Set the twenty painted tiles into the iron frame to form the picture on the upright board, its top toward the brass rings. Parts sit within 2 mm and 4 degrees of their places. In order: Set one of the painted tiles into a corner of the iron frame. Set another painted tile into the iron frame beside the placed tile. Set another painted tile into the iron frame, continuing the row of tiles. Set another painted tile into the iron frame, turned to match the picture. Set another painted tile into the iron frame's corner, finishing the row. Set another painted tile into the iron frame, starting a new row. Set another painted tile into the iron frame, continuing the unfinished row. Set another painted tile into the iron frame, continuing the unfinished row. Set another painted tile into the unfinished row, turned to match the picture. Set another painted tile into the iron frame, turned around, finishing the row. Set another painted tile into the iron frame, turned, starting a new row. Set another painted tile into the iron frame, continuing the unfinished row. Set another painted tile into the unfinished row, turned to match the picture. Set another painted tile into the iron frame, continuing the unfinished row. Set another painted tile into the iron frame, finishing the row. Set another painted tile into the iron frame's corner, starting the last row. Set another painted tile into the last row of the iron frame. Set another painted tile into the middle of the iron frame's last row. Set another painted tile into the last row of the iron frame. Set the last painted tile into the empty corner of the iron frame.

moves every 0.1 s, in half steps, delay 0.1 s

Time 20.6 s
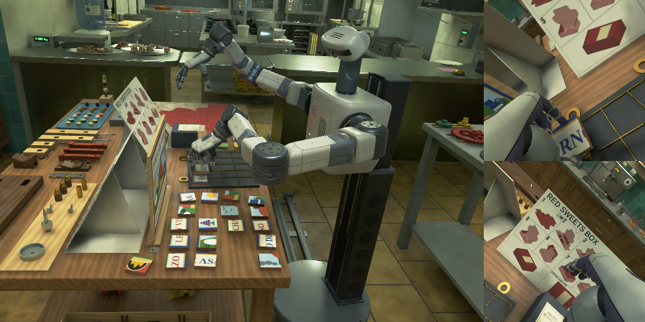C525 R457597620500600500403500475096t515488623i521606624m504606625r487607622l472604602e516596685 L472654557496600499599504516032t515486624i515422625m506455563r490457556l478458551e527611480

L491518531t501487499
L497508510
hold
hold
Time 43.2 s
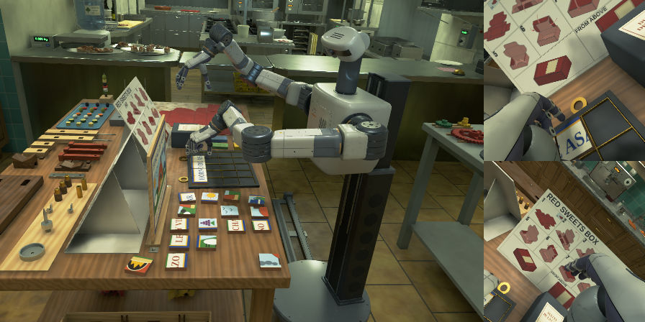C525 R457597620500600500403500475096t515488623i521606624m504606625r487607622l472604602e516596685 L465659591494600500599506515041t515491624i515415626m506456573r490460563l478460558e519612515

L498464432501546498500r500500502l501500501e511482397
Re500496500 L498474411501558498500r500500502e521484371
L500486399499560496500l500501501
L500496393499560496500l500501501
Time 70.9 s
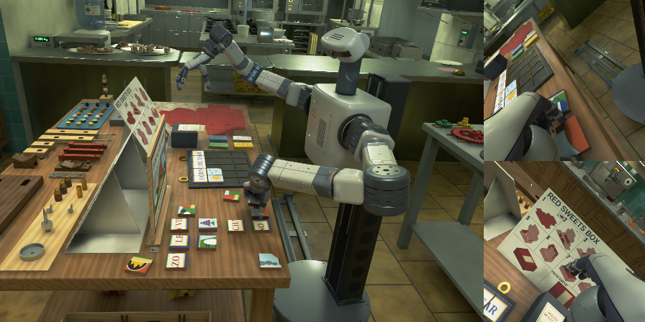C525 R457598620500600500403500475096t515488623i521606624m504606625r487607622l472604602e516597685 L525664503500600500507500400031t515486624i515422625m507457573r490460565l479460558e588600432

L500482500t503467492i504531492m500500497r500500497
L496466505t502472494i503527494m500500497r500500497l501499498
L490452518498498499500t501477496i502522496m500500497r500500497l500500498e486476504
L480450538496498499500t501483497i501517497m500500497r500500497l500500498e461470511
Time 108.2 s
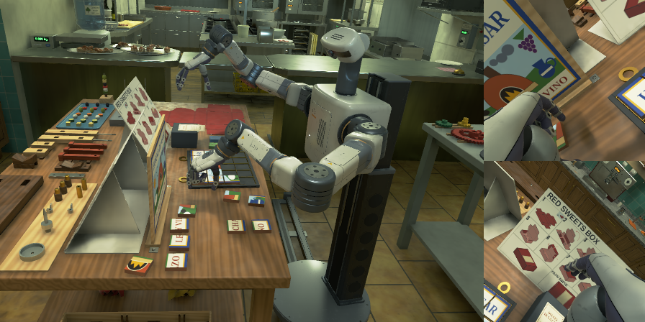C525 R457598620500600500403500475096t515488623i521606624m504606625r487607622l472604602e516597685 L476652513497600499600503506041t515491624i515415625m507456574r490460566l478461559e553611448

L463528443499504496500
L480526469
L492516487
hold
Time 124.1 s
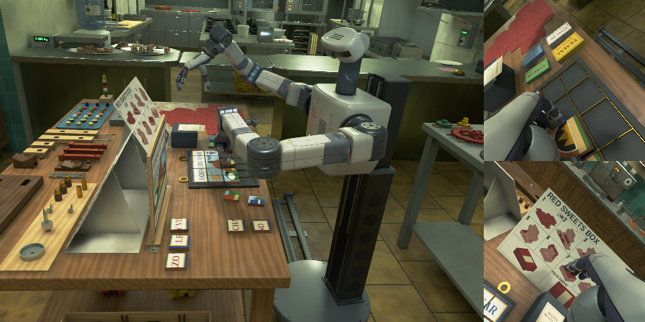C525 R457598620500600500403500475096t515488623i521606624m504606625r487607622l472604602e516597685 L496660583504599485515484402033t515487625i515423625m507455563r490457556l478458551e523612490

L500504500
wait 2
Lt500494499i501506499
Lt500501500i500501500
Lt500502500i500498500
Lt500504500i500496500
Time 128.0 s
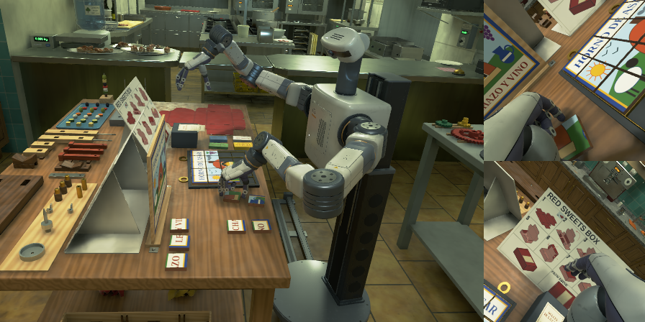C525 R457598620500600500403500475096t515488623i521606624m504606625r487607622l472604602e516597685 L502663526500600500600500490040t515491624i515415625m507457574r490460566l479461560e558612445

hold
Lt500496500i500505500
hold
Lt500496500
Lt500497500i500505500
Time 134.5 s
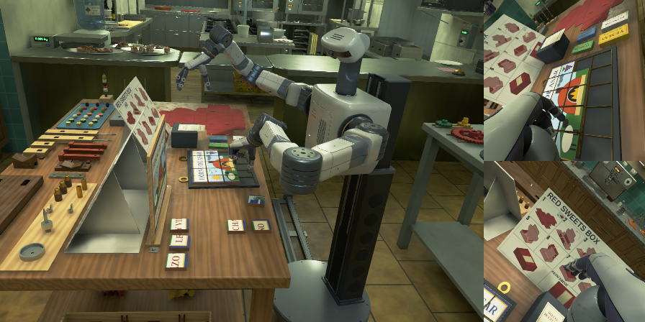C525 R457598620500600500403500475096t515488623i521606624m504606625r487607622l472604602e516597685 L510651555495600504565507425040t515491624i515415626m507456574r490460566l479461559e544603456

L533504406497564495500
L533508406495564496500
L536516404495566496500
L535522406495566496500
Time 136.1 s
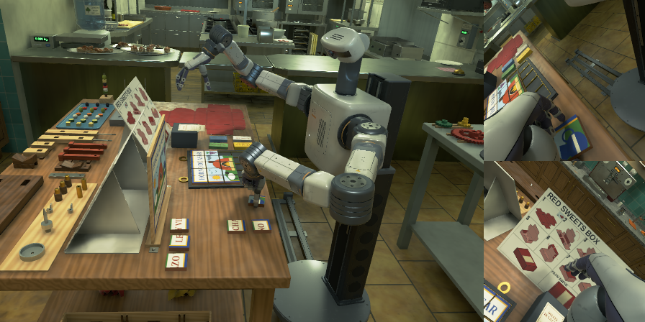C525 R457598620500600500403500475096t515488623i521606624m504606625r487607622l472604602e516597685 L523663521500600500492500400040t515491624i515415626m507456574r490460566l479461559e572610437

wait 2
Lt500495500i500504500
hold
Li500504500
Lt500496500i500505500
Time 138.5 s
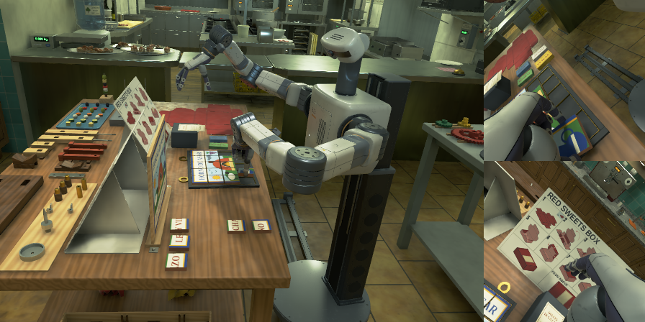C525 R457598620500600500403500475096t515488623i521606624m504606625r487607622l472604602e516597685 L512651552501600496500496400032t515485624i514422625m507455563r490458557l478459551e546602454

L464500602497492501500e433484586
L462500601497492501500t501485498i502515498e437488594
L464500604497492501500e445486596
L464498602497492501500t501486498i502514498
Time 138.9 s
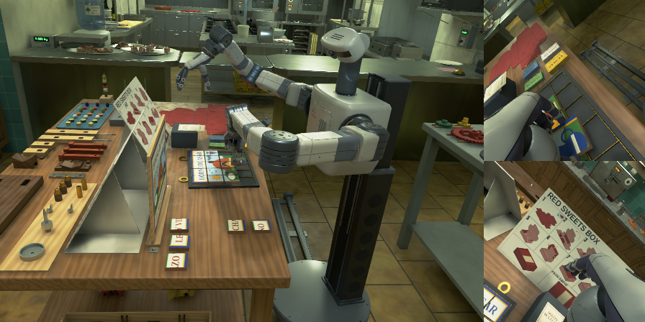C525 R457598620500600500403500475096t515488623i521606624m504606625r487607622l472604602e516597685 L505651573501600493506493400032t515485624i515422625m507455563r490457556l478459551e531599472

L464502602497492501500
L462502603497492501500
L462510603497492501500e473498607
L464514602497492501500e480500611
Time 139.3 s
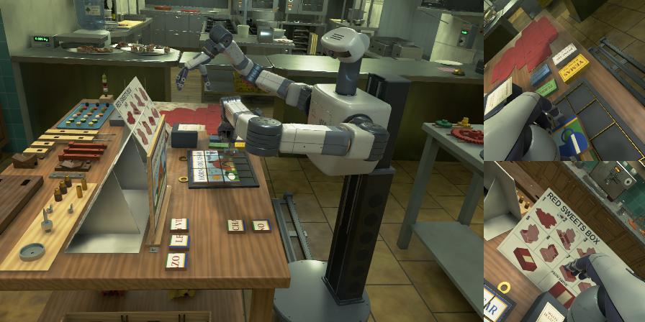C525 R457598620500600500403500475096t515488623i521606624m504606625r487607622l472604602e516597685 L497651594502600491511491401032t515485624i515422625m507455563r490457556l478459551e522597494

L468518589e487514595
L477522562499496502500e492536565
L486518533e497532537
Re500502500 Le498516514
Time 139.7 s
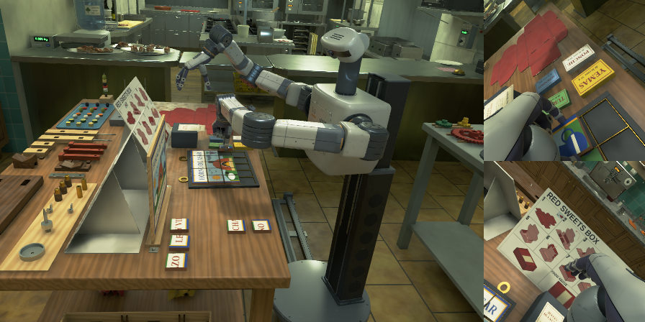C525 R457598620500600500403500475096t515488623i521606624m504606625r487607622l472604602e516597685 L492655611502599489515489402032t515485624i515422625m507455563r490457556l478459551e519600513

L497502501
hold
hold
hold
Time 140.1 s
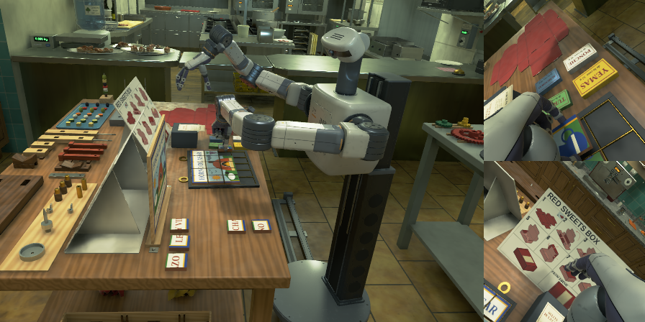C525 R458598620500600500403500475096t515488623i521606624m504606625r487607622l472604602e516597685 L491656611501599490515489402032t515485624i515422625m507455563r490457556l478459551e519602515

L498508499501498498500
L500516500
L500520500
L502518501
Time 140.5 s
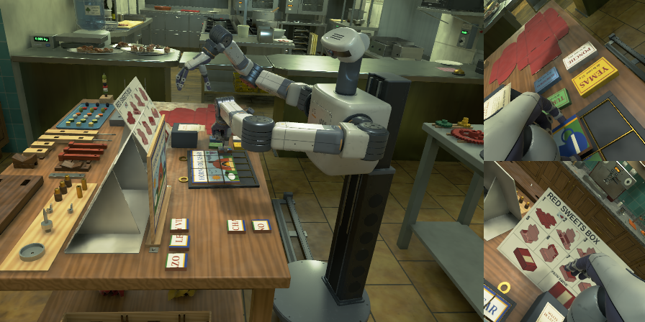C525 R457598620500600500403500475096t515488623i521606624m504606625r487607622l472604602e516597685 L491658611502599490516490402032t515485624i515422625m507455563r490457556l478459551e519603515

L500516500
L500510500
hold
hold
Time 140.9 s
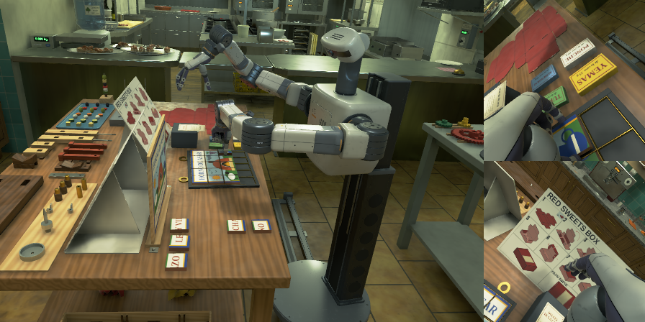C525 R457598620500600500403500475096t515488623i521606624m504606625r487607622l472604602e516597685 L491661611502599490516489402032t515485624i515422625m507455563r490457556l478459551e519605515

L500502500t501492499i501507499
Lt501500500i500501500
Lt500502500i500498500
Lt500504500i500496500
Lt500505500i500494500m500501503r500501502l500501501
Lt500505500i500494500m500501506r500501504l500501504
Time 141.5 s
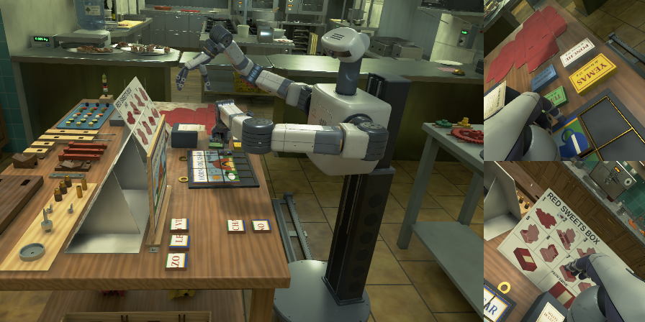C525 R457598620500600500403500475096t515488623i521606624m504606625r487607622l472604602e516597685 L491661611502599490516489402035t515488624i515420625m507455563r490457556l478459551e519605515

Lt500502500i500494500l500501503
L500502500i500495500m500500506r500501506l501501506
L500496500m500500505
L500482500i500501500m500500505r500501505
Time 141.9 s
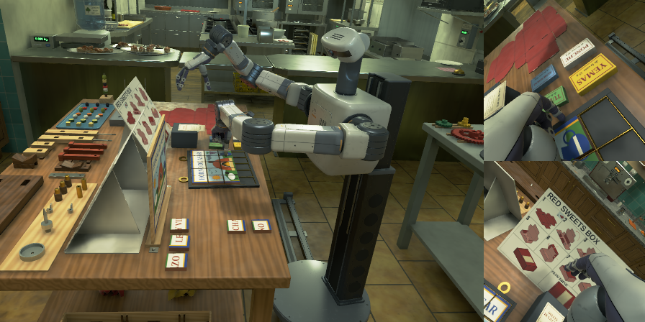C525 R457598620500600500403500475096t515488623i521606624m504606625r487607622l472604602e516597685 L491661611502599490516490402042t515492624i515414625m507456569r490459561l478460555e519605515

L500470494500498500500r500500502l500500502
L497464482500494500500i500503500r500500502
L494464458502486501500
L490470432502478501500
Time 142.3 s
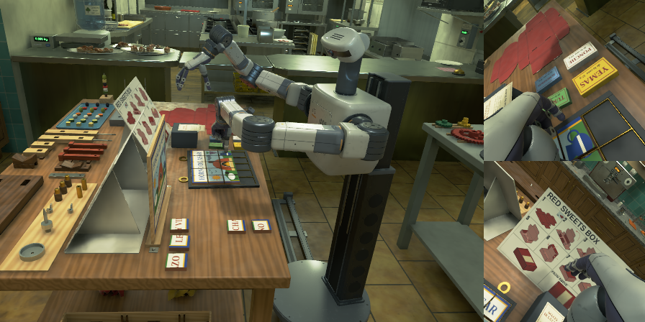C525 R457598620500600500403500475096t515488623i521606624m504606625r487607622l472604602e516597685 L491656610503599490518490402041t515491624i515414625m507456574r490460565l479461559e519603513

L486478410502472501500e513472412
L484488397502470501500e519476405
L483496392502470501500e527480399
L483500392502470501500
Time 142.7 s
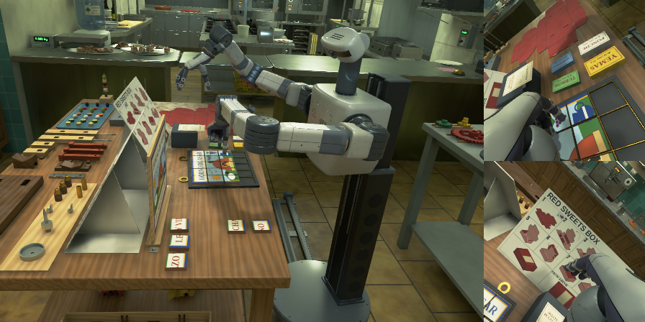C525 R457598620500600500403500475096t515488623i521606624m504606625r487607622l472604602e516597685 L489651596503600492533491406040t515491624i515415625m507456574r490460566l479460559e522597496

L484500390500470500500
L483500392500470500500
L483500392502470501500
L484500390502470501500e547496422
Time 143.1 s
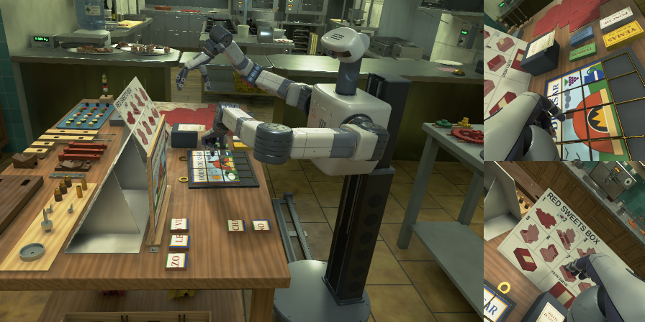C525 R457598620500600500403500475096t515488623i521606624m504606625r487607622l472604602e516597685 L485651570504600494555493417040t515491624i515415625m507456574r490460566l479460559e529596477

L484500390500472500500e549490429
L483500392500472500500
L485500393500470500500
L486500391501470503500
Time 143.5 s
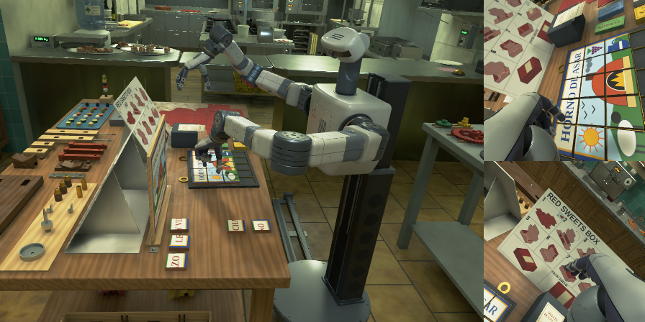C525 R457598620500600500403500475096t515488623i521606624m504606625r487607622l472604602e516597685 L482651548504600496571494430040t515491624i515415625m507456574r490460566l479460559e539595462

L484500390501470503500
L484500390499470502500e555500452
L484500390500470500500e550496461
L483500392499472502500e552502462
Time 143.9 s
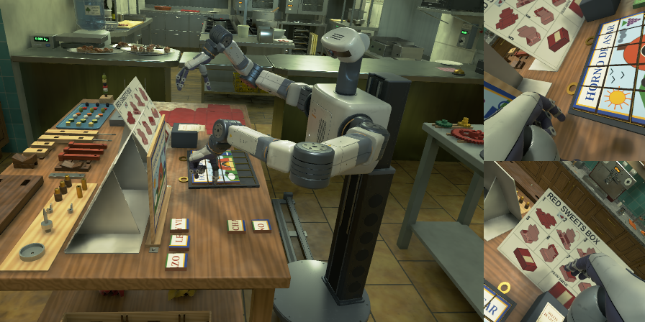C525 R457598620500600500403500475096t515488623i521606624m504606625r487607622l472604602e516597685 L479651525504600498585496447040t515491624i515415625m507456574r490460566l479460559e551596450

L483500392499472502500e548504467
L485500393499470502500e544504472
L483500392499470502500e546502472
L483500392499470502500e538506478
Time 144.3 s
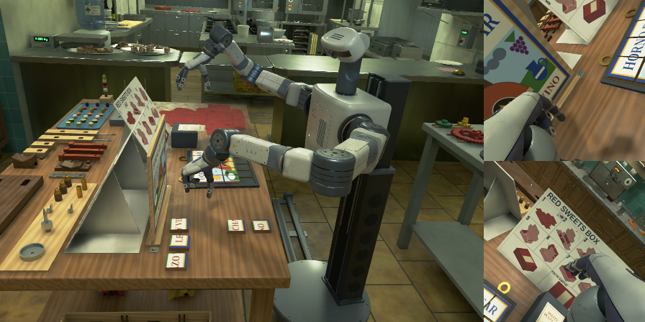C525 R457598620500600500403500475096t515488623i521606624m504606625r487607622l472604602e516597685 L475651503503600499594497466040t515491624i515415625m507456574r490460566l479460559e561597443

L484502390499470502500e535504482
L485506393499470502500e532502485
L485512393499470502500
L483518392499470502500
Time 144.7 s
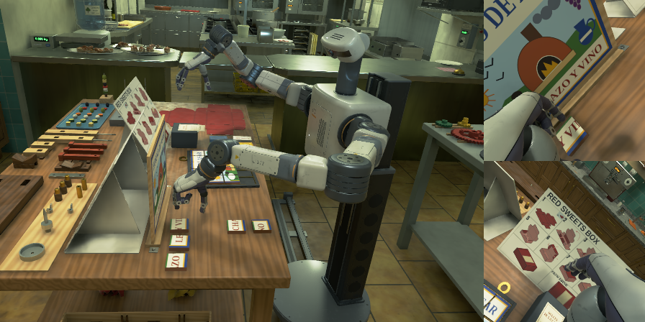C525 R457598620500600500403500475096t515488623i521606624m504606625r487607622l472604602e516597685 L472652480502600500599498487040t515491624i515415625m507456574r490460566l479460559e569598439

L487524408499476502500
L490530432499482502500
L494526465499490502500
L498514487
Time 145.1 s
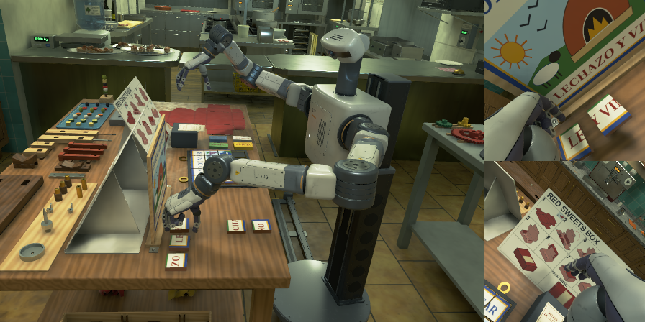C525 R457598620500600500403500475096t515488623i521606624m504606625r487607622l472604602e516597685 L469656461501600500600499505040t515491624i515415625m507456574r490460566l479460559e572601437

hold
hold
hold
L500512500500498500500
L500526500
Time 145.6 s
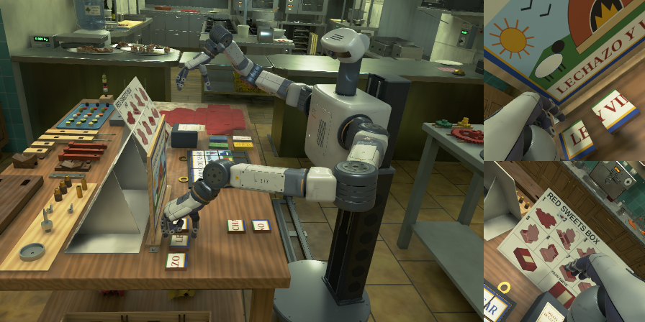C525 R457598620500600500403500475096t515488623i521606624m504606625r487607622l472604602e516597685 L469658460500600500600500506040t515491624i515415625m507456574r490460566l479460559e572601437

L500530500
L500522500
L500514500
hold
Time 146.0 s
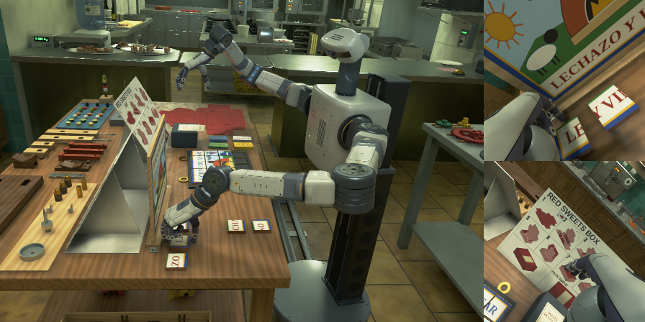C525 R457598620500600500403500475096t515488623i521606624m504606625r487607622l472604602e516597685 L469663459500600500600500507040t515491624i515415625m507456574r490460566l479460559e572603437

hold
hold
Lt500496500i500505500
hold
Lt500496500i500505500
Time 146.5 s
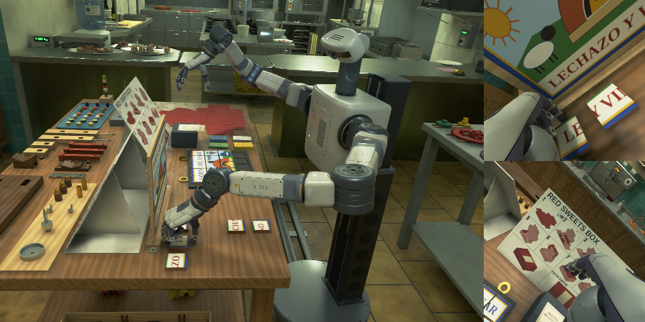C525 R457598620500600500403500475096t515488623i521606624m504606625r487607622l472604602e516597685 L469664459500600500600500507038t515490624i515418625m507456574r490460566l479460559e572603437

Lt500496500i500504500
hold
Lt500495500i500506500
Lt502481497i502520496m500500497r500500498l500500498
Lt503467492i504533491r500500497
L500494500t503465491i504533490m500500497l501500497
L502482501t502468492i503531491m500500497r500500497
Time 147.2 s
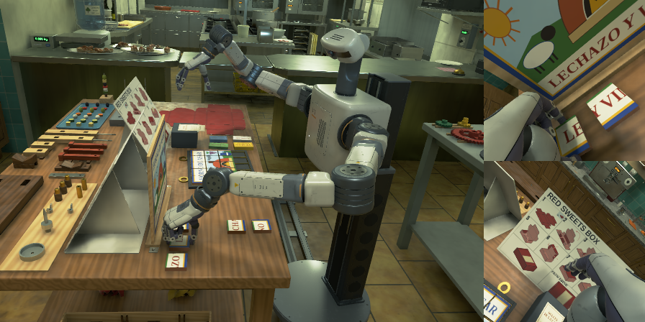C525 R457598620500600500403500475096t515488623i521606624m504606625r487607622l472604602e516597685 L469664459500600500600500507031t515485624i515423625m507456572r490460564l479460558e572603437

L505466506t502473494i503527493m500500497r500500497l501499498e507482498
L507452517t501479496i503522496m500500497l500500498e507478498
L518448537499498502500t500484498i503516498m500500497r499500497l500500498e507478498
L529456561t500488499i501512499m500500497l500500498e514482496
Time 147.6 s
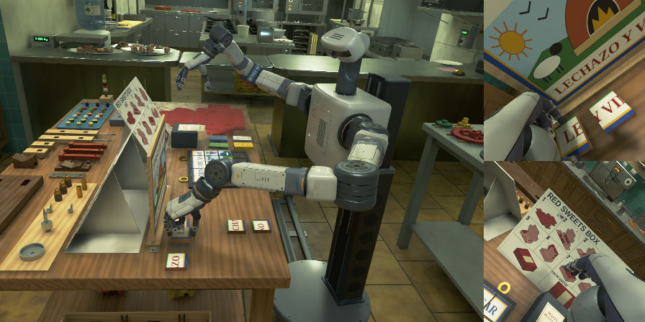C525 R457598620500600500403500475096t515488623i521606624m504606625r487607622l472604602e516597685 L470656462500600500600500507031t515486624i515423625m507456568r491460561l479460555e572601437

L538470579499498502500t500492499i501510499m500500497r500500497l500499498e511484497
L543484591499498502500t500493499i501507499m500500497r500499498l500499498
L546494596499498502500t500494499m500499499
L548498601499498502500t501490499i501509499r500498499
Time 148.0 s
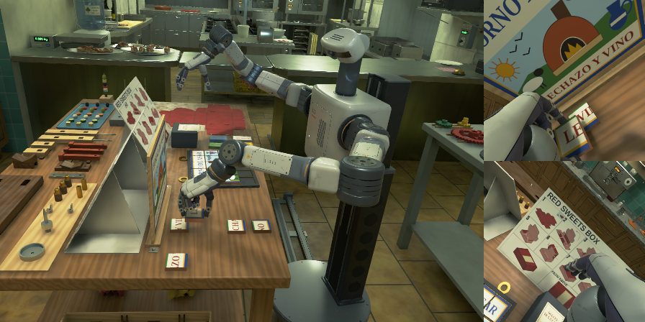C525 R457598620500600500403500475096t515488623i521606624m504606625r487607622l472604602e516597685 L477651476498600500600502509032t515487624i515422626m507456565r490460558l479459553e574598437

L547500598501498503500t501485498i501514498
L547500598501498503500t502479497i502519497m500500499
L548502596499498502500r499499499l500499499e461494517
L547502598499498502500t501480497e451490524
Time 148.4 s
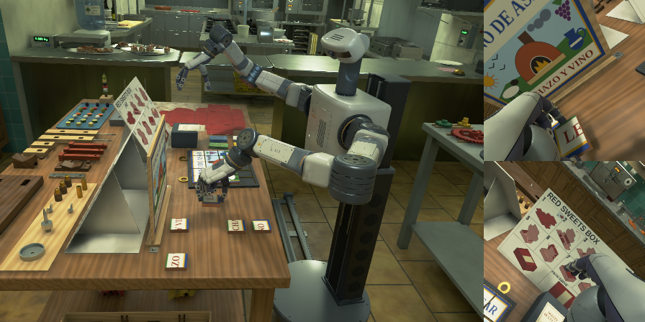C525 R457598620500600500403500475096t515488623i521606624m504606625r487607622l472604602e516597685 L488651499495600499599505511032t515486624i515423625m507455564r490458557l479459552e571597438

L547500598499498502500t501483498i502517497m500500499e442490532
L548500601499498502500t501484498i501516497e433492540
L547500598499498502500t501485498i501515497r500500499e429488547
L547500598499498502500i501514498
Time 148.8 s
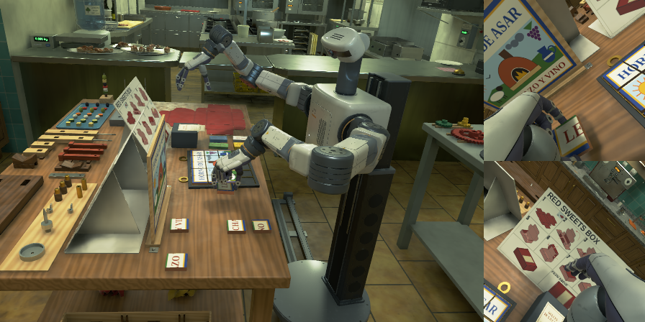C525 R457598620500600500403500475096t515488623i521606624m504606625r487607622l472604602e516597685 L498651519493600499599507513032t515486624i515423625m507455563r489457557l478458551e559596444

L549502599499498502500t501486498
L549504599501498503500
L547510598499498502500t501487499
L545514598499498502500e418502609
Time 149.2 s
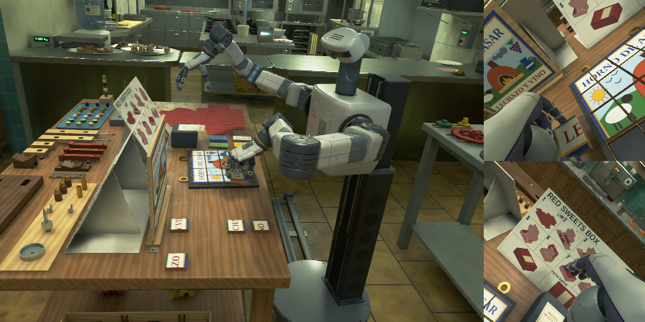C525 R457598620500600500403500475096t515488623i521606624m504606625r487607622l472604602e516597685 L507651539491600499599509514032t515486624i515422625m507455563r490457556l478458551e542595458

L540520586499498502500
L530522559499498502500
L517516533
L507508513
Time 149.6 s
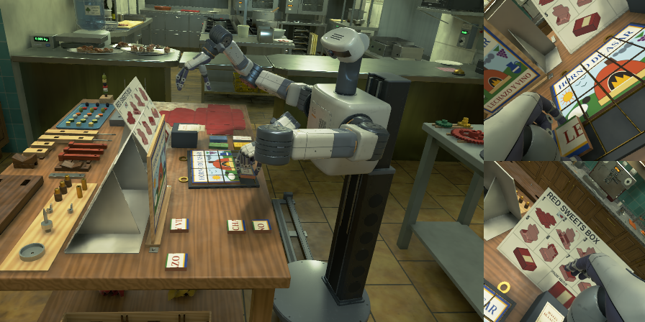C525 R457598620500600500403500475096t515488623i521606624m504606625r487607622l472604602e516597685 L514655554489599498598511516033t515487625i515423625m507455563r490457556l478458551e528597478

hold
hold
hold
L498508499
L499516497502498501500
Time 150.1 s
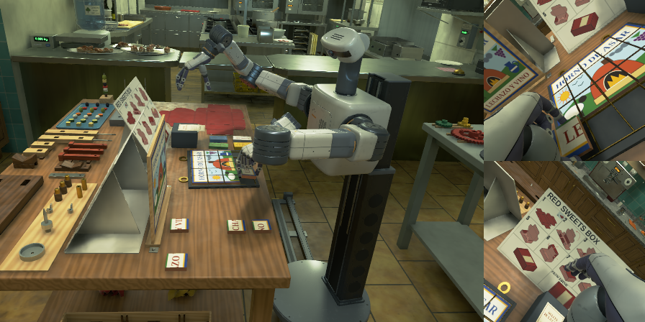C525 R457598620500600500403500475096t515488623i521606624m504606625r487607622l472604602e516597685 L515656556489599498598511516033t515487625i515423625m507455563r490457556l478458551e527598481

L499520497
L500518500
L500514500
L500510500
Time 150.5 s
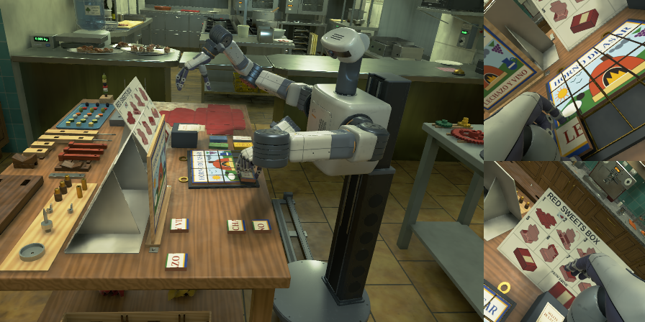C525 R457598620500600500403500475096t515488623i521606624m504606625r487607622l472604602e516597685 L515660556489599499598511517033t515487625i515423625m507455563r490457556l478458551e527600480

hold
hold
Lt501493499i501507499
L500500500t500500499i500501500
Lt500502500i500498500
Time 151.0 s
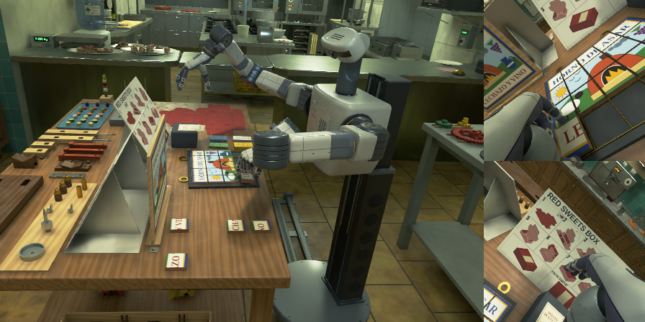C525 R458598620500600500403500475096t515488623i521606624m504606625r487607622l472604602e516597685 L515661556489599499598511517033t515487625i515423625m507455563r490457556l478458551e527601481

Lt500504500i500495500
Lt500504500i500493500m500501503r500501502l500501501
L500498500t500502500i500494500m500500506r501503503l500500503
L500488500i500497500m500500506r500502506l500501504
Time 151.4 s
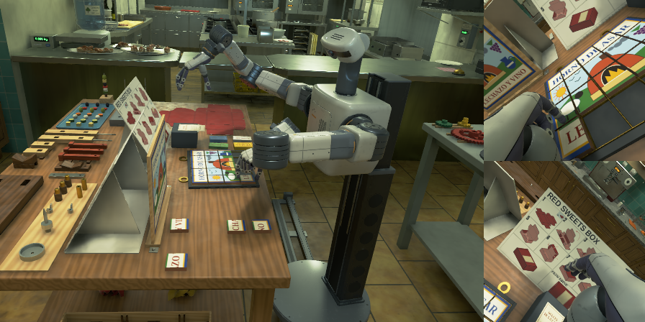C525 R457598620500600500403500475096t515488623i521606624m504606625r487607622l472604602e516597685 L515661556489599499598511517039t515491624i515418625m507456563r490458556l478458551e527601481

L499478497m500500506r500501504
L498470487m499501505r500500503l501502505
L498464472m499501504r500500502l501502503e520470464
L494466446501502498500m500500503r500500502l501501503e540468437
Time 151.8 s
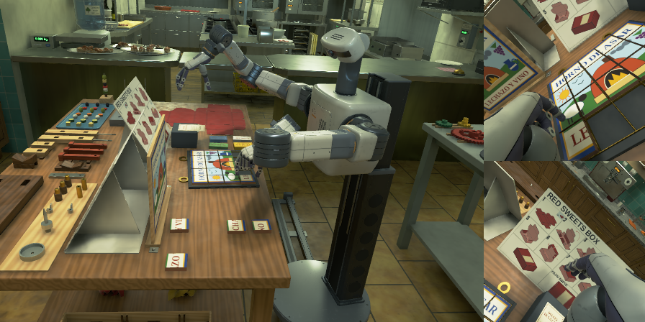C525 R457598620500600500403500475096t515488623i521606624m504606625r487607622l472604602e516597685 L515657555489599499598511517041t515492624i515415625m507456571r490460562l478460556e528599479

L491472422499504496500r500500502
L488484402t500499500r500500502l500500502
L489494394501502496500r500500502l500500501
L488498391502502494500r500500502
